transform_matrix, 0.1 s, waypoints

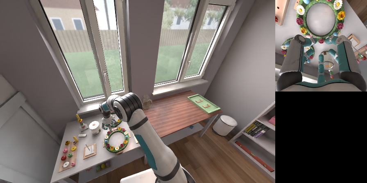R 599 280 193, 0 0 -100, 18 98 0, 50, tips 0 -33 147, 31 -10 146, 20 27 146, -19 27 146, -31 -10 146. Camera 28 166 964, 79 -22 -58, -26 -96 0
matrix: -0.984 0.178 0.002 0.599 0.178 0.984 0.003 0.280 -0.001 0.003 -1.000 0.193; gripper: 0.050; thumb: 0.000 -0.033 0.147; index: 0.031 -0.010 0.146; middle: 0.020 0.027 0.146; ring: -0.019 0.027 0.146; little: -0.031 -0.010 0.146

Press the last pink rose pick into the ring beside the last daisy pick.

done
